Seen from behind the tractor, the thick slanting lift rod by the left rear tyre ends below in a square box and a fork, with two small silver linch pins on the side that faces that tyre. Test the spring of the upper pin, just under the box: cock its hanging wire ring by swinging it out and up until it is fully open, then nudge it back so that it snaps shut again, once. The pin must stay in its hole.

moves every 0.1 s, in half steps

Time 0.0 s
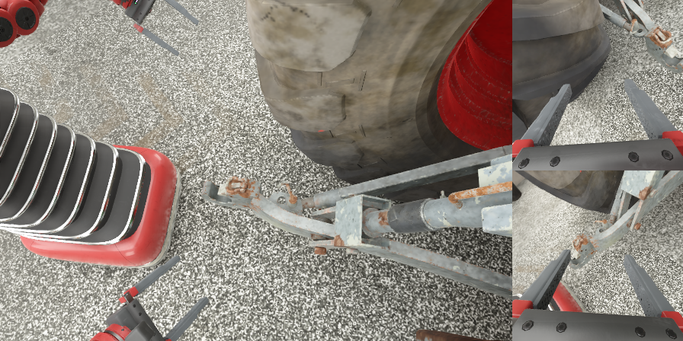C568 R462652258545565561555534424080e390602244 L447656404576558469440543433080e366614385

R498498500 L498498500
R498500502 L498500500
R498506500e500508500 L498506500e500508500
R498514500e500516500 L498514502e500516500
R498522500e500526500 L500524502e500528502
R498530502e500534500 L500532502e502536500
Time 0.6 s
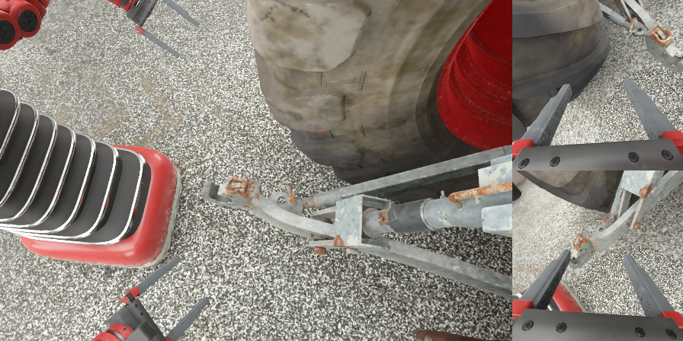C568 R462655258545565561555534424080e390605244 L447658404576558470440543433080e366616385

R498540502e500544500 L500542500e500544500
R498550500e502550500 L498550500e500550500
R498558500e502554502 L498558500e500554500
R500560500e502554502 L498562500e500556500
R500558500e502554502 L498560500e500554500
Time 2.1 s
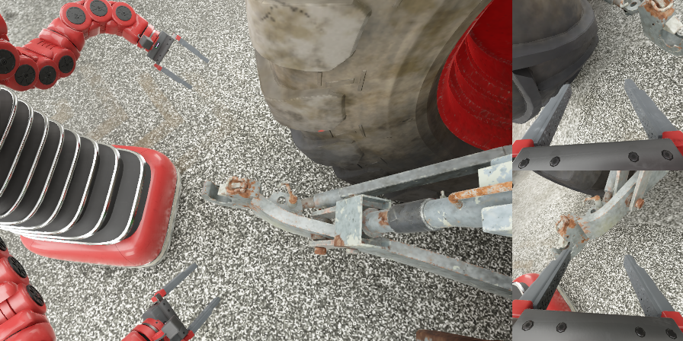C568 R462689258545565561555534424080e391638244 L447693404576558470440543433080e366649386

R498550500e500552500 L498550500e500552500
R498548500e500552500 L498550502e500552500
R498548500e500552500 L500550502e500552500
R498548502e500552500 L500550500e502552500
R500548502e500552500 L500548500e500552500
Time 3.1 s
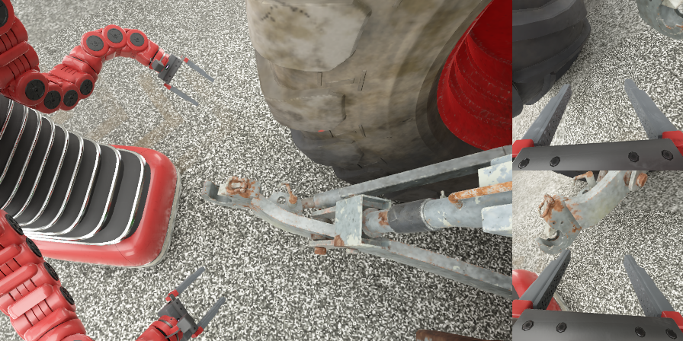C568 R462712258545565561555534424080e391660244 L447715404576558470440543433080e366672386

R500552500e500552500 L500552500e500552500
R500550500e500552500 L498552500e500552500
R500550500e500552500 L498550500e500552500
R498548500e500552500 L498548500e500552500
R498548500e500552500 L500550500e502552500
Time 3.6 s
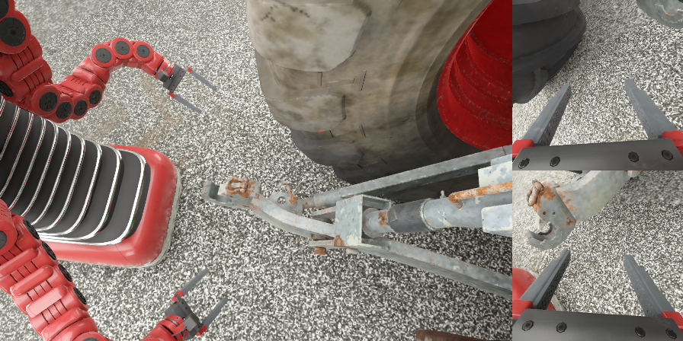C568 R462723258545565561555534424080e391672244 L447727404576558470440543433080e366683385

R498550500e500552500 L500552502e502552500
R500548500e500552500 L500550500e500552500
R500546502e500552500 L498546500e500552500
R500540502e500550500 L498540500e500550500
R498532500e498542500 L498532500e502542500
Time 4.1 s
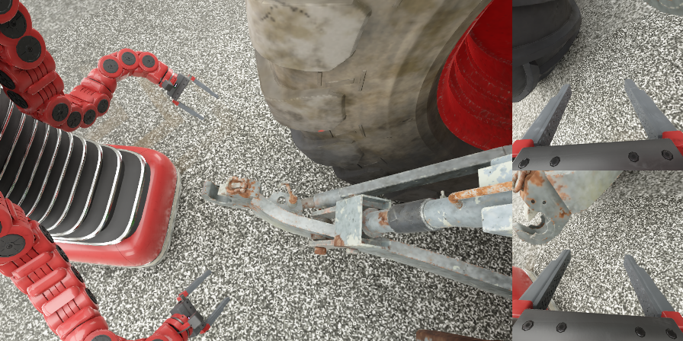C568 R462734258545565561555534424080e390683244 L447738404575558470440543433080e366695385

R498524500e500530500 L500524502e502530500
R500514500e500518500 L500514500e500518500
hold
R500500500
hold
hold
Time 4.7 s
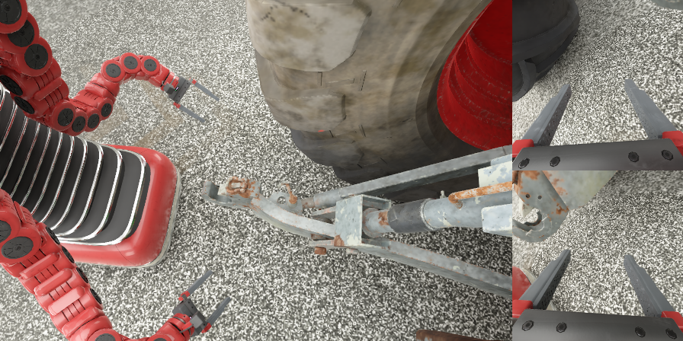C568 R462737258545565561555534424080e390687244 L447741404576558470440543433080e366699385

hold
R507494507491496496500
R517490513482490489500
R528482519472486483500
R533480524468484480500
R538474528463482478500
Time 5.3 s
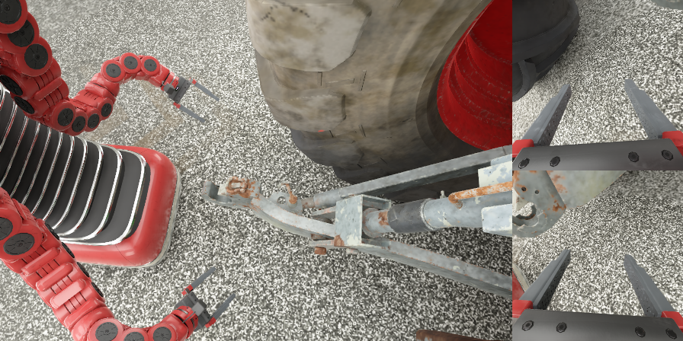C568 R465735261546569555562519424080e391687248 L447741404576558470440543433080e366699385

R540470529461482477500
R540468529463482476500
R538468531463482476500
R539466533463482476500
R541462535463482474500
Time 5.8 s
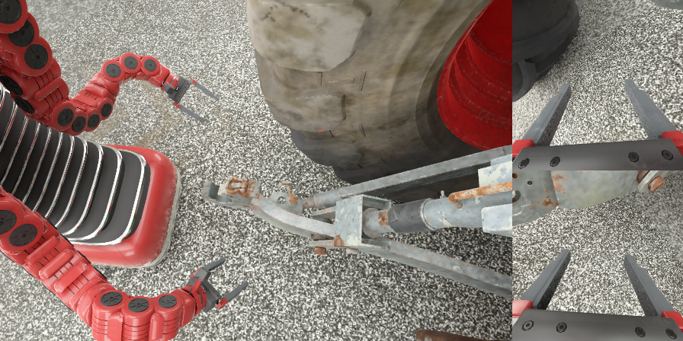C568 R474729268552575542573486433080e393686256 L447741404576558470440543433080e366699385

R541460535463484474500
R541458537463482474500
R540460539463482476500
R542458539463482476460
R544458539463482476500
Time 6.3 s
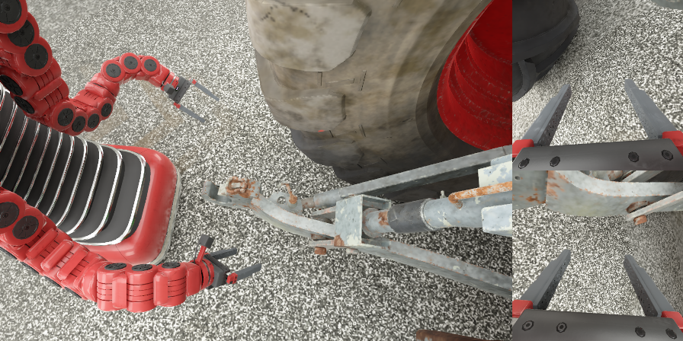C568 R483720276561574528575456451080e395684262 L447741404576558470440543433080e366699385

R542458539463482476500e515486515
R544456541463480476500
R544452541461480477500
R545452543461480479500
R545452545462482481500
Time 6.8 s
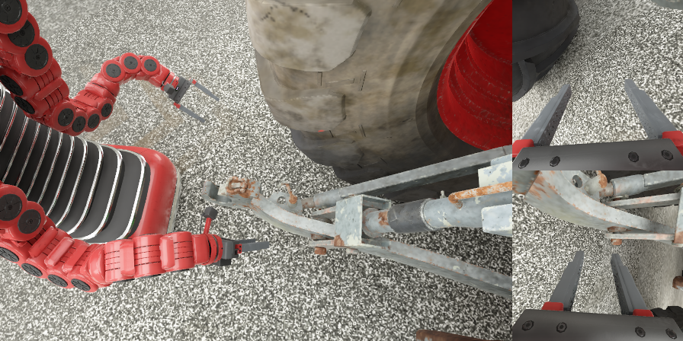C568 R493711284570570517571433479040e399681266 L447741404576558470440543433080e366699385

R547452546460482481500
R549452546460484481500
R552450547458484483500
R554448549458484483500
R561444554457486486500e559462544
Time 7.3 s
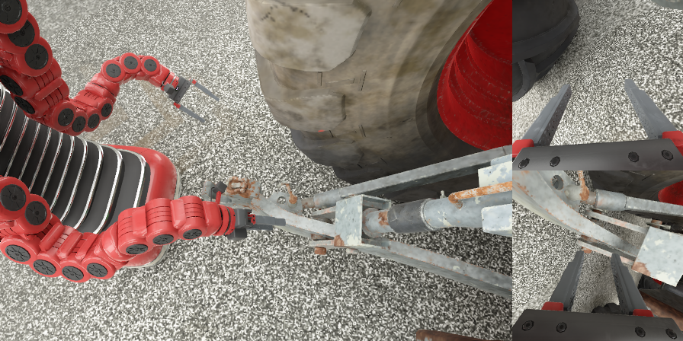C568 R504701295577563506563423510040e408675273 L447741404576558470440543433080e366699385

R566442559457488486500
R577436565457490486500
R585438565457494490500
R587444563462498493500
R586450557467500496500
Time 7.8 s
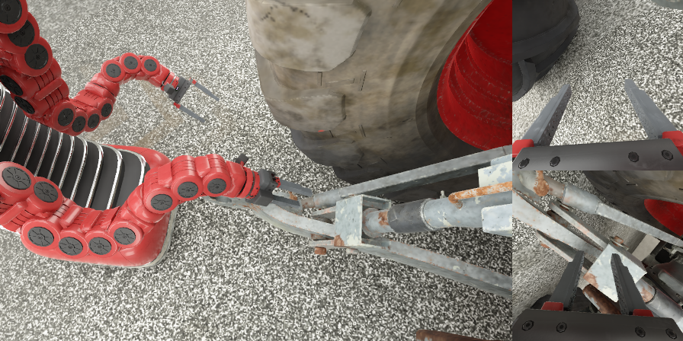C568 R522688308583556493554425539040e424666290 L447741404576558470440543433080e366699385

R572464546475502499500
R555474534482504501500
R532484520488504502500
hold
hold
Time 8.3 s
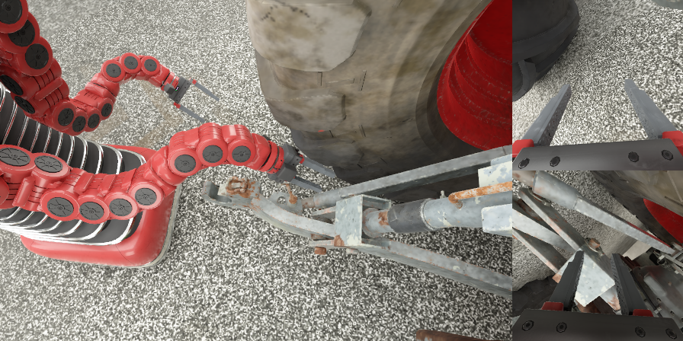C568 R533683316582555484555432548040e433659307 L447741404576558470440543433080e366699385

hold
hold
R500498498
hold
R499496496
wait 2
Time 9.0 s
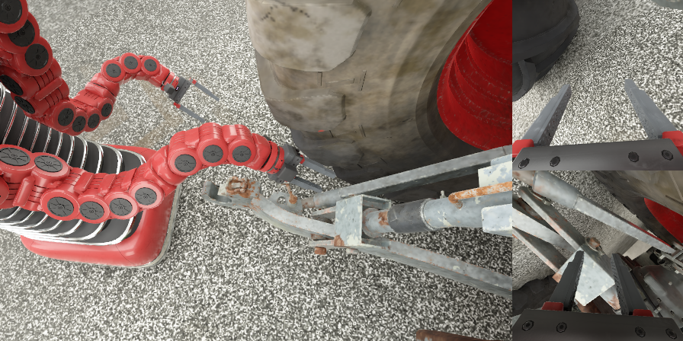C568 R533683315582555483555432548040e433659307 L447741404576558470440543433080e366699385

hold
R524526498
R550552497
R563568490
R556562485500500500500
R547546479
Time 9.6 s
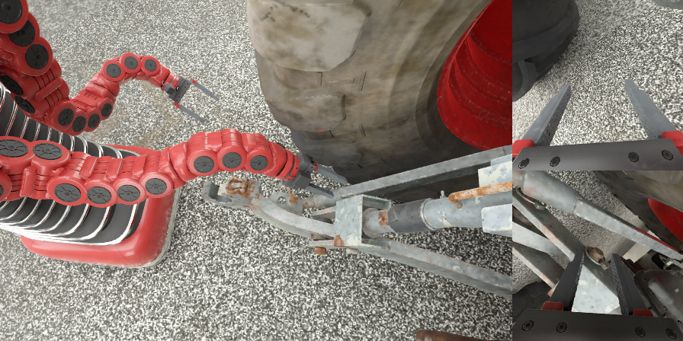C568 R543693313582555483555432548040e438659314 L447741404575558470440543433080e366699385

R539534481
R532526484
R525516493
R518508499
R516498497
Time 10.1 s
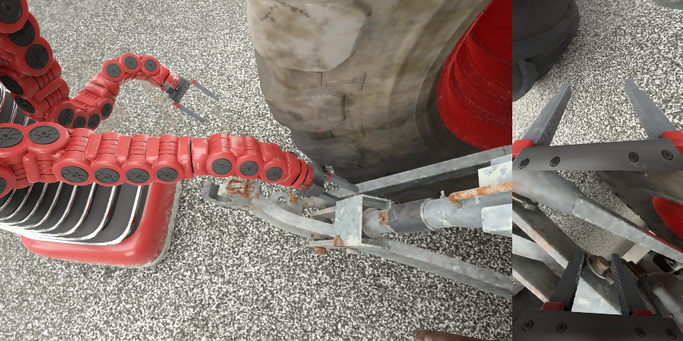C568 R550699311582555483555432548040e445652319 L447741404576558470440543433080e366699385

R512490498 L500498500
R510486498
R506488501
R507486503
R505484507
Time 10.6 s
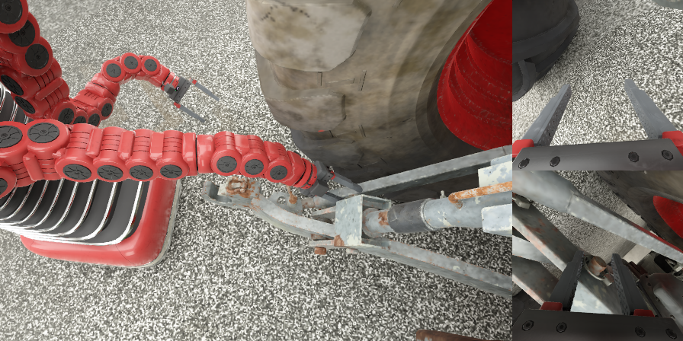C568 R552698311582555483556432547042e447649320 L447741404576558470440543433080e366699385

R506484511
R507484517
R506484523
R504484530 L498498500
R499486525500496498500
